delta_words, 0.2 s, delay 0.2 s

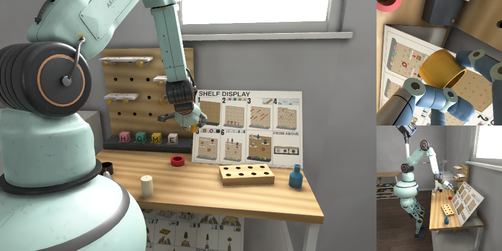R 5 345 963, 13 70 70, 31 -70 64, 46, tips 0 28 103, 29 14 148, -29 14 148. Base. Camera 502, -1 33 94, 100 2 0

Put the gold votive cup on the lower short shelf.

R left 118 up 35 away 30 ccw 19 tipleft 1 close 15t500500500i491499498m508499498
